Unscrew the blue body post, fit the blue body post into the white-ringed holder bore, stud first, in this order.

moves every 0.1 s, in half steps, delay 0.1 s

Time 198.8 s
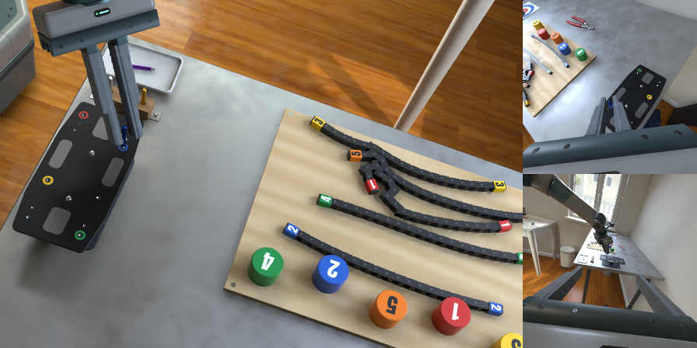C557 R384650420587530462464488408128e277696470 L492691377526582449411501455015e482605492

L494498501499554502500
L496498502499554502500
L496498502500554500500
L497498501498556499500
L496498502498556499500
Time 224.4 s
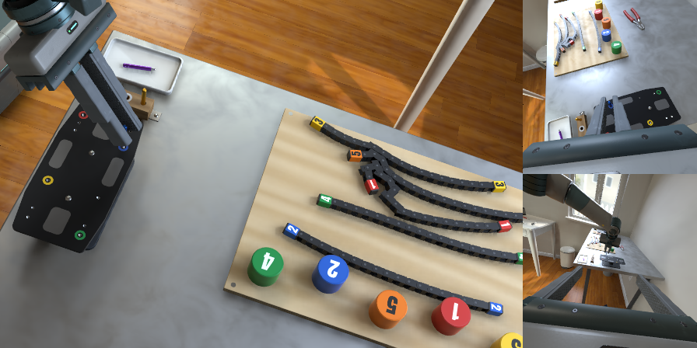C557 R383650420587530462464488408128e277696469 L493690378551582474455500411014e461607476

L497500501500554500500
L496500502499556502500
L496498502499554502500
L496498502501556503500
L496500502502554501500
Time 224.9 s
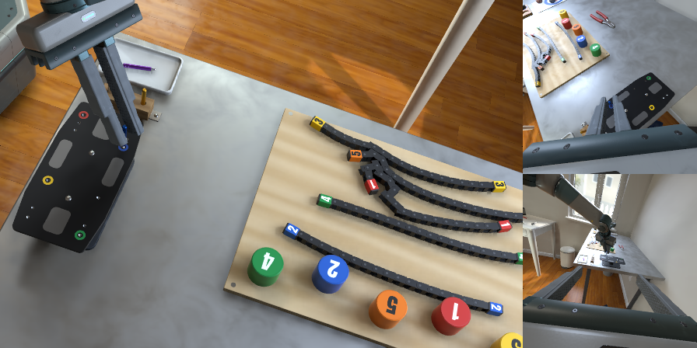C557 R384650420587530462464488408128e277696469 L492691377538582457426500433014e474603485

L497498501500554500500
L497498501500554500500
L497498501499556502500e539514536
L494498501499556502500
L496498502499556502500
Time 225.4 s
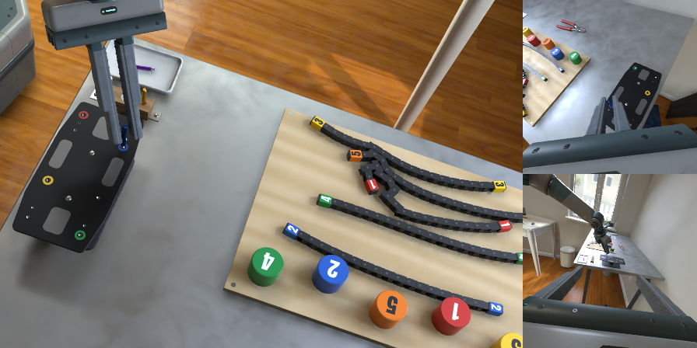C557 R384650420587530462464488408128e277696469 L492691377518582446405500469014e483605493

L496498502500554500500
L496498502500554500500
L496498502498554499500
L494498501497556501500
L496498502497556501500
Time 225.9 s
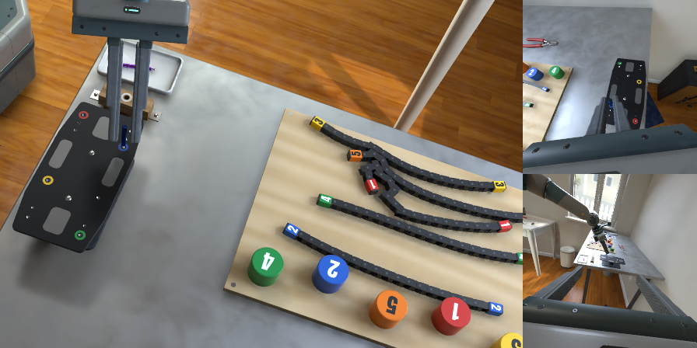C557 R384650420587530462464488408128e277695469 L492691377497582443400500505014e488612498

L496498502500556500500
L493498503500554500500
L493498503500548500500
L495498504498538499485
L495498504498516499500
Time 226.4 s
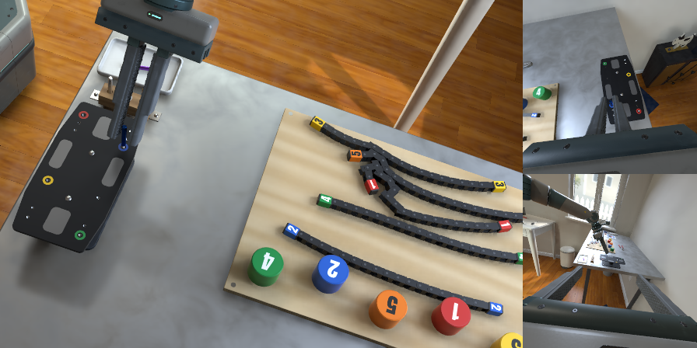C557 R384650420587530462464488408128e277695469 L491691377480582447406499535005e485620495

L499498502498494499500
L502498501500472500500
L502498501500460500500
L503498502500450500500
L503498502498448499500
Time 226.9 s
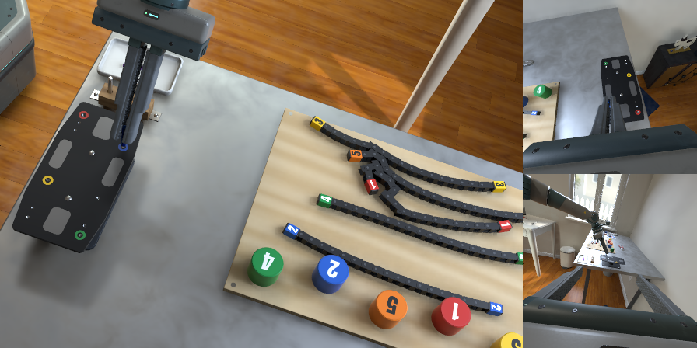C557 R384650420587530462464488408128e277695469 L491691377491582444401500516004e487617497

L503498502500446500500
L503498502500446500500
L503496502500446500500
L503496502500446500500e472456473
L503496502498446499500
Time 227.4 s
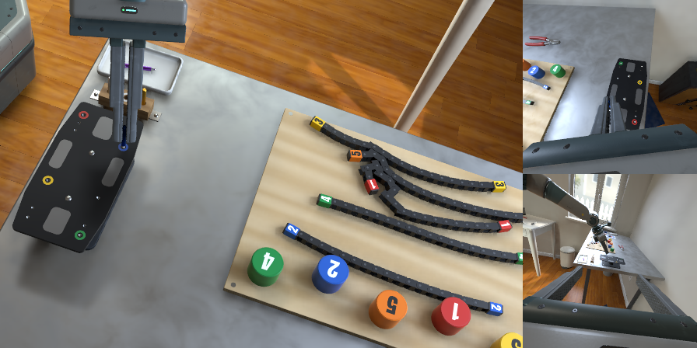C557 R384650420587530462464488408128e277695469 L492691377510582444401500483004e486608496

L502496504498446499500
L502496504498444499500
L502496504499444502500e461502464
L502496504499444502500
L502494504499446502500
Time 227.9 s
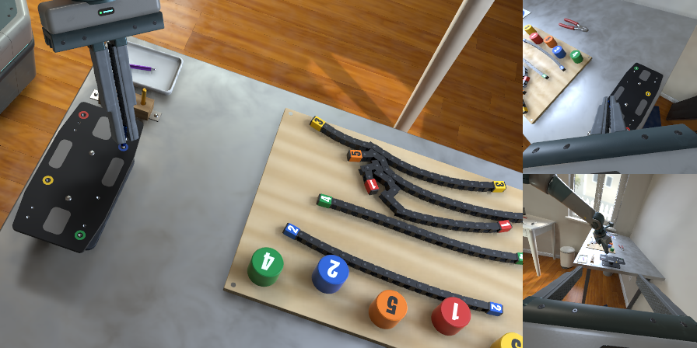C557 R384650420587530462464488408128e277696469 L492691377531582453416500445004e479603489

L502494504498446499500
L502494504498446499500
L502494504498446499500
L502492504498446499500
L502492504498446499500
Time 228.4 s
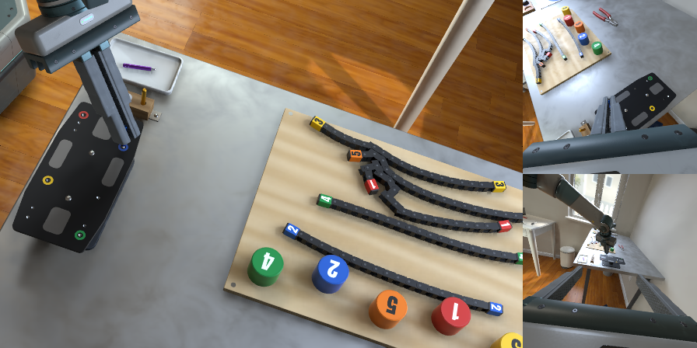C557 R383650420587530462464488408128e277696469 L493691378545582466439500421004e469606481

L501490503498446499500
L500490504498454499500
L500490504497462498500
L500490504497476498500
hold
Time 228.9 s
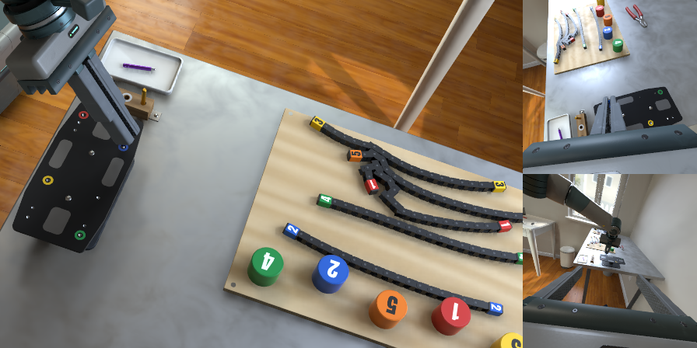C557 R384650419587530462464488408128e277696469 L493691378553582481465500406004e456611474

hold
hold
hold
L499490502499510497510
L499490502499520497500
L499492502498534499500
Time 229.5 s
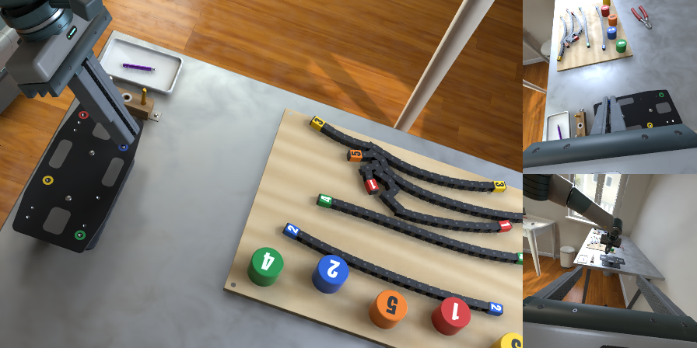C557 R384650420587530462464488408128e277696469 L493690378554582480466500406014e457610474

L496502502500544500500
L499504502502550501500
L497502501502554501500
L497500501500554500500
L494500501499554502500
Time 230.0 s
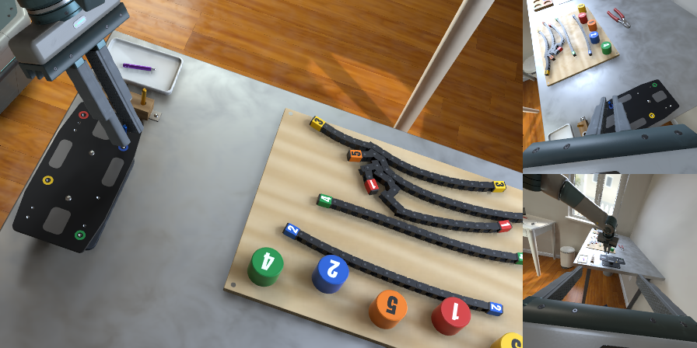C557 R384650420587530462464488408128e277696469 L493691377545582464436501423014e470605482

L494498501499554502500
L496498502499556502500
L497498501500556500500
L497498501500556500500
L496498502500554500500
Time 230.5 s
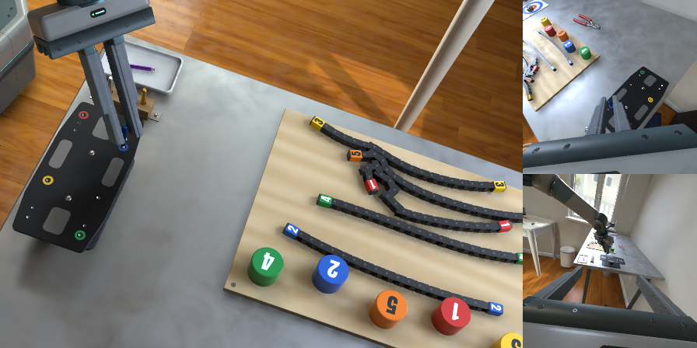C557 R384650420587530462464488408128e277696469 L492691377528582450412501452014e481605491

L496498502499554502500
L494498501499554502500
L496498502499554502500
L496498502500556500500
L496498502500556500500
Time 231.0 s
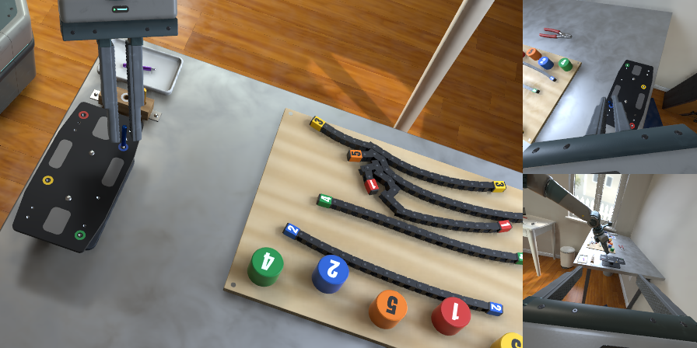C557 R384650420587530462464488408128e277696469 L492691377510582444402500482014e487609497

L496498502500556500500
L496498502498556499500
L494498501497556501500
L493498503500554500500
L493498503500548500500
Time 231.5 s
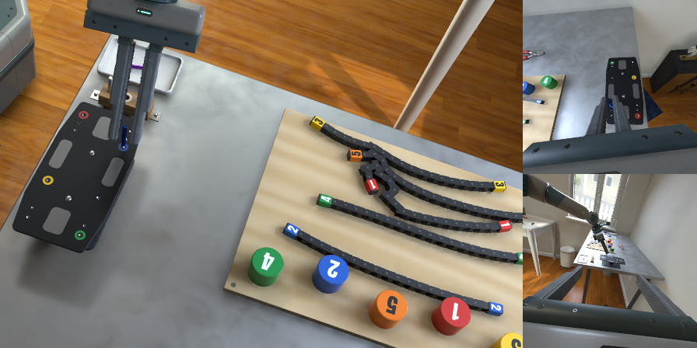C557 R384650420587530462464488408128e277696469 L492691377489582444402500520014e487618497

L493498503500538500485
L495498504498516499500
L496498502498494499500
L501498503498472499500
L502498501500458500500
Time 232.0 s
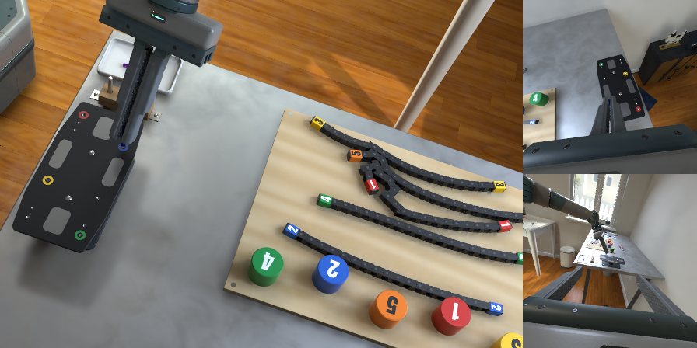C557 R384650420587530462464488408128e277696469 L491691377480582446406500535004e486620496

L503498502500450500500
L503498502500448500500
L503498502500446500500e498450496
L503498502500446500500
L503498502500446500500
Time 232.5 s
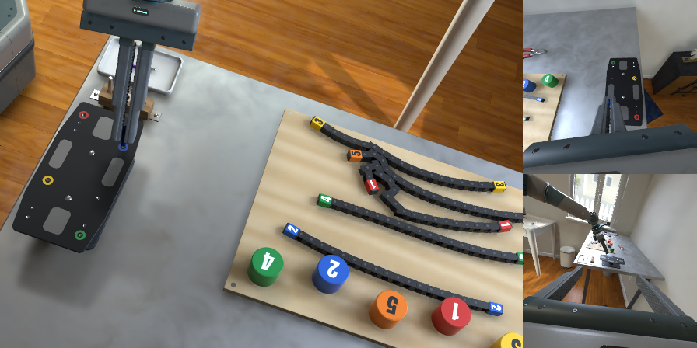C557 R383650420587530462464488408128e277696469 L491691377499582443400500502004e488612498

L503496502500446500500
L502496504499446502500
L502496504497446501500
L502496504497444501500
L502496504500444500500
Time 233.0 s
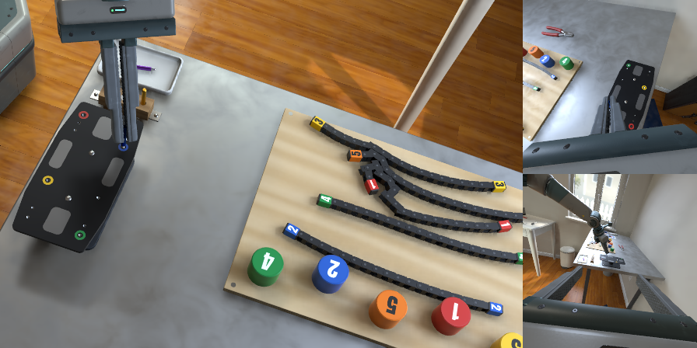C557 R384650420587530462464488408128e277696469 L492691377520582446406500466004e483604493

L502496504500444500500
L502496504500446500500
L502494504498446499500
L502494504498446499500
L502494504498446499500
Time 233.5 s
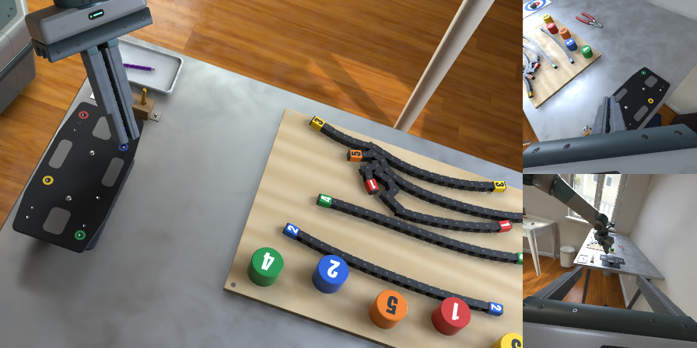C557 R384650420587530462464488408128e277696469 L492691377538582458425500434004e473604485

L502492504498446499500
L502492504498446499500
L501492503498446499500
L500490504498452499500
L500490504497462498500
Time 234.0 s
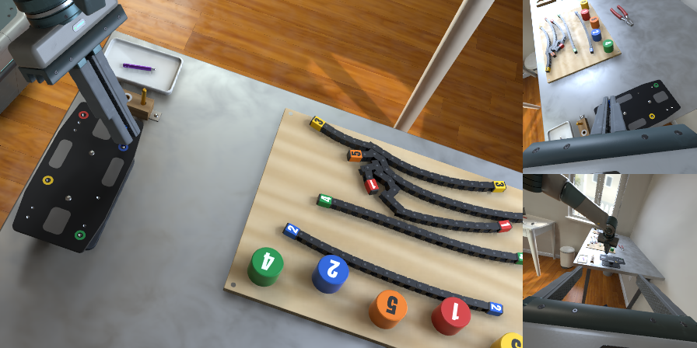C557 R384650420587530462464488408128e277696469 L493691378551583477458501409004e459609476

L500490504497476498500
hold
hold
hold
hold
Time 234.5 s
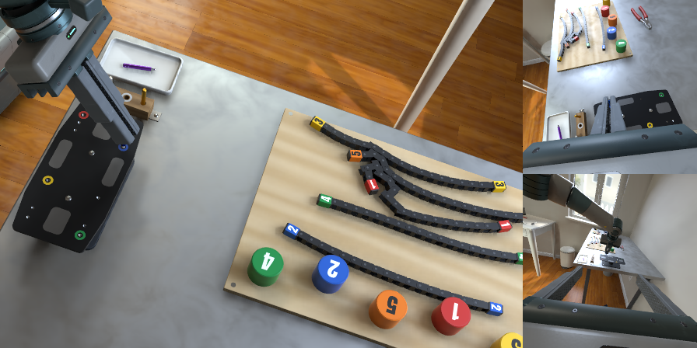C557 R384650420587530462464488408128e277696469 L493691378554582482467500405004e455611473

L499490502499510497511
L499490502498520499500
L497494501500534500500
L498504503500544500500e558474532
L497504501500550500500
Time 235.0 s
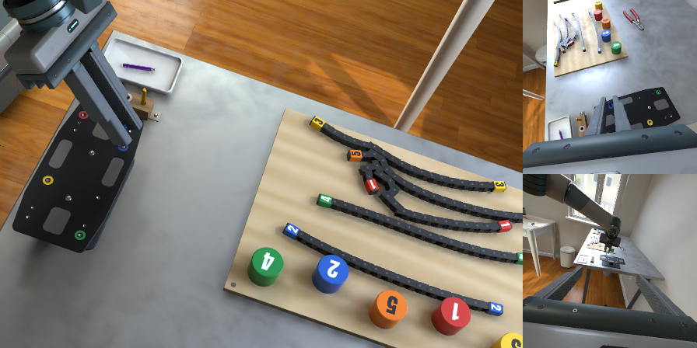C557 R383650420587530462464488408128e277696469 L493690378551582474454500411015e461608477

L497502501500554500500
L496500502501554503500
L496498502501554503500
L496498502501554503500
L496498502500556500500
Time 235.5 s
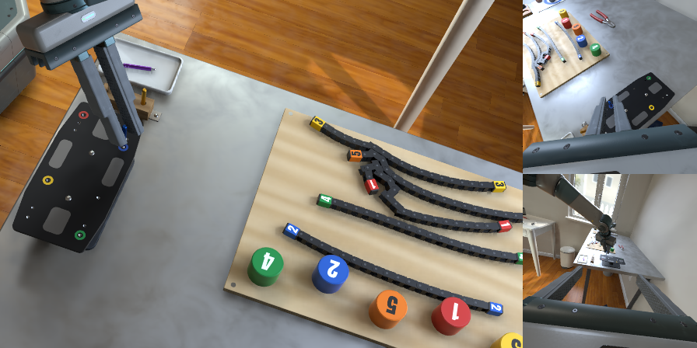C557 R384650420587530462464488408128e277696469 L492691377538582458426500433015e474603485

L497498501500556500500
L496498502500556500500
L497498501499554502500
L494498501499554502500
L496500502499554502500
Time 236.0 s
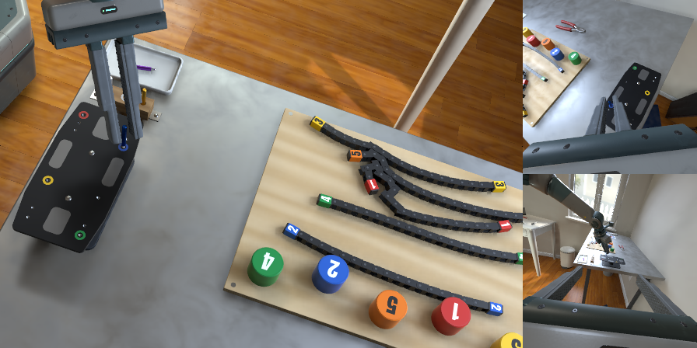C557 R384650420587530462464488408128e277696469 L492691377520582447406500465015e483605493

L496500502500554500500
L496498502498556499500
L496498502498556499500
L494498501497556501500
L496498502499554502500
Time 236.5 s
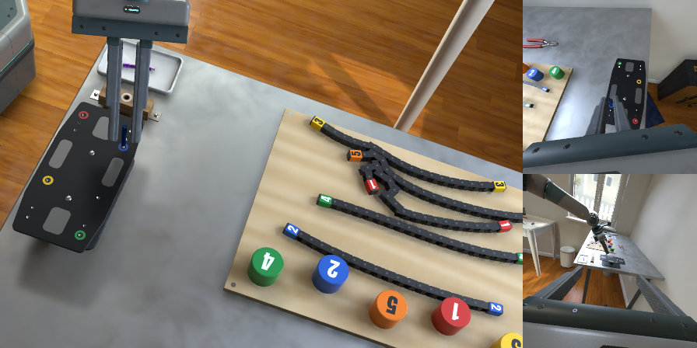C557 R384650420587530462464488408128e277696469 L492691377497582443400500505015e488612498

L494498501500554500500
L496498502500554500500
L493498503498548499500
L495498504500538500485
L495498504498518499500
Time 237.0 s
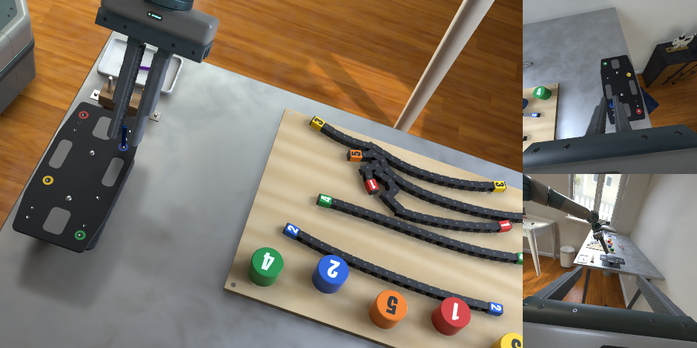C557 R384650420587530462464488408128e277696468 L491691377480582446406499534005e485621495

L499498502498496499500
L501498503498474499500
L502498501500458500500
L503498502500450500500e514456511
L503498502500446500500
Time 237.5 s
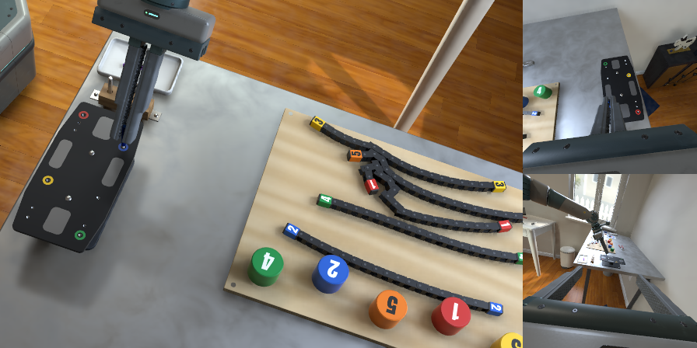C557 R384650420587530462464488408128e277696469 L491691377488582444402500520004e487617498

L503498502500446500500
L503498502500446500500
L503498502500446500500
L503498502500446500500
L502496504500446500500
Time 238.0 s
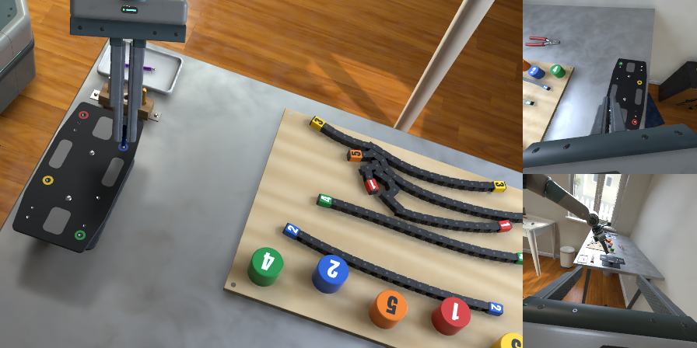C557 R383650420587530462464488408128e277696469 L492691377509582444401500483004e486607496

L502496504500444500500
L502496504498444499500e461488461
L502496504498444499500e464506468
L502496504497446501500
L502496504499446502500
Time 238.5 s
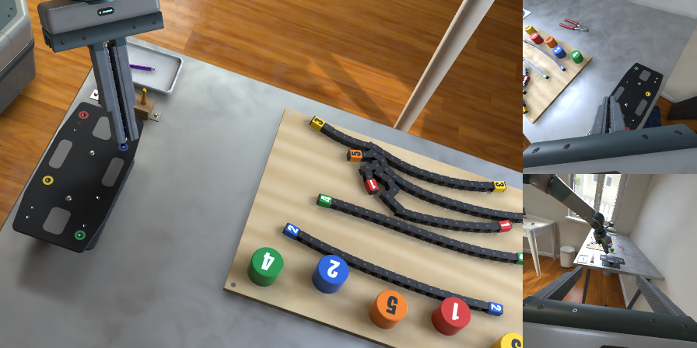C557 R384650420587530462464488408128e277696469 L492691377531582452416500445004e479603489

L502494504499446502500
L502494504498446499500
L502494504498446499500
L502492504498446499500
L502492504498446499500
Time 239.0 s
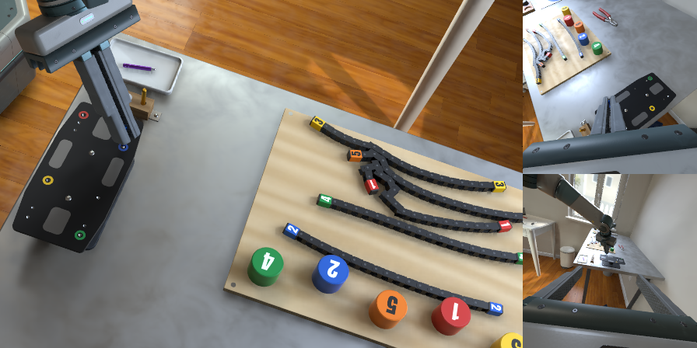C557 R383650420587530462464488408128e277696469 L493691377545583466439500421004e469606481

L501492503498446499500
L500490504497452498500
L500490504497462498500
L500490504497476498500
hold
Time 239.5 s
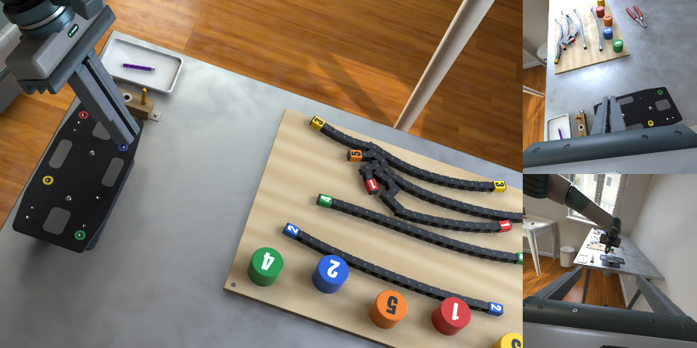C557 R384650419587530462464488408128e277696469 L493691378553582481466500406004e456611474

hold
hold
hold
L499490502499510497510
L499490502499520497500
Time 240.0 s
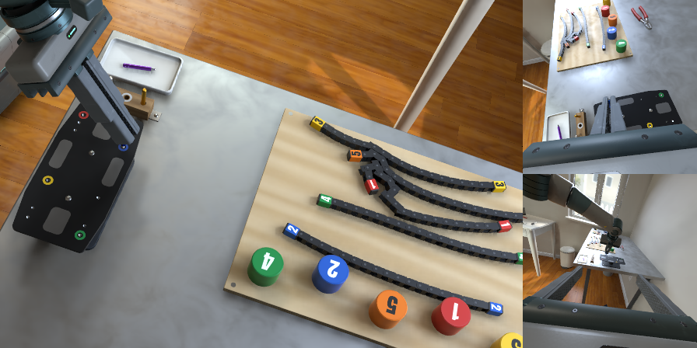C557 R383650420587530462464488408128e277696469 L493690378554582480466500406014e456611474

L496496502500534500500
L499504502500544500500
L499504502502550501500
L497500501500554500500
L494498501500554500500
